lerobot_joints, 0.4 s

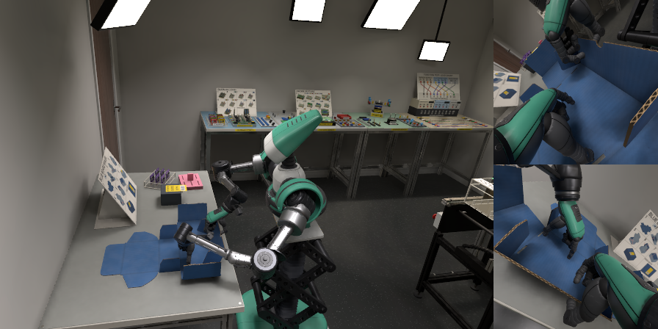R joints 84 13 -87 118 39 -101 94, 390 88 914, 3 1 -100, 100 7 3, 20, tips 16 13 109, 19 53 108, 6 44 74, -9 41 66, -21 39 59. L joints 55 45 -44 89 95 -85 -65, 496 170 864, 0 -2 -100, 11 99 -2, 66, tips 16 10 122, 16 -99 125, 7 -44 74, -9 -41 66, -21 -39 60. Torso joints 227. Base. Camera 493 1418 1845, -16 -90 -40, -99 14 7
{"right_j1.pos": 84.3, "right_j2.pos": 13.3, "right_j3.pos": -86.9, "right_j4.pos": 118.2, "right_j5.pos": 39.2, "right_j6.pos": -100.6, "right_j7.pos": 93.9, "right_grip.pos": 21, "right_thumb_x.pos": 15.8, "right_thumb_y.pos": 13.2, "right_thumb_z.pos": 108.8, "right_index_x.pos": 19.2, "right_index_y.pos": 53.4, "right_index_z.pos": 107.7, "right_middle_x.pos": 6.4, "right_middle_y.pos": 43.8, "right_middle_z.pos": 73.9, "right_ring_x.pos": -9.5, "right_ring_y.pos": 40.6, "right_ring_z.pos": 66.3, "right_little_x.pos": -21.1, "right_little_y.pos": 38.8, "right_little_z.pos": 59.4, "left_j1.pos": 55.2, "left_j2.pos": 44.7, "left_j3.pos": -43.6, "left_j4.pos": 89.2, "left_j5.pos": 94.7, "left_j6.pos": -85.0, "left_j7.pos": -65.1, "left_grip.pos": 69, "left_thumb_x.pos": 15.7, "left_thumb_y.pos": 10.0, "left_thumb_z.pos": 122.0, "left_index_x.pos": 15.6, "left_index_y.pos": -99.1, "left_index_z.pos": 125.3, "left_middle_x.pos": 6.6, "left_middle_y.pos": -43.7, "left_middle_z.pos": 73.7, "left_ring_x.pos": -9.5, "left_ring_y.pos": -40.5, "left_ring_z.pos": 66.3, "left_little_x.pos": -21.3, "left_little_y.pos": -39.1, "left_little_z.pos": 59.6, "t1.pos": 227.4, "forward.pos": 0.0, "left.pos": 0.0, "turn_left.pos": 0.0}

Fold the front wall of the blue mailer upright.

{"right_j1.pos": 84.2, "right_j2.pos": 13.8, "right_j3.pos": -85.8, "right_j4.pos": 118.2, "right_j5.pos": 41.0, "right_j6.pos": -100.5, "right_j7.pos": 92.7, "right_grip.pos": 0, "right_thumb_x.pos": 17.2, "right_thumb_y.pos": 39.7, "right_thumb_z.pos": 103.1, "right_index_x.pos": 22.8, "right_index_y.pos": 37.1, "right_index_z.pos": 95.9, "right_middle_x.pos": 6.5, "right_middle_y.pos": 43.8, "right_middle_z.pos": 69.7, "right_ring_x.pos": -10.5, "right_ring_y.pos": 40.6, "right_ring_z.pos": 62.2, "right_little_x.pos": -20.1, "right_little_y.pos": 38.8, "right_little_z.pos": 56.3, "left_j1.pos": 54.4, "left_j2.pos": 44.5, "left_j3.pos": -44.4, "left_j4.pos": 88.3, "left_j5.pos": 93.7, "left_j6.pos": -84.4, "left_j7.pos": -65.6, "left_grip.pos": 54, "left_thumb_x.pos": 18.2, "left_thumb_y.pos": 8.7, "left_thumb_z.pos": 122.5, "left_index_x.pos": 16.5, "left_index_y.pos": -91.5, "left_index_z.pos": 126.9, "left_middle_x.pos": 6.6, "left_middle_y.pos": -43.8, "left_middle_z.pos": 73.5, "left_ring_x.pos": -9.5, "left_ring_y.pos": -40.5, "left_ring_z.pos": 66.4, "left_little_x.pos": -20.8, "left_little_y.pos": -39.1, "left_little_z.pos": 59.0, "t1.pos": 226.6, "forward.pos": 0.0, "left.pos": 0.0, "turn_left.pos": 0.0}
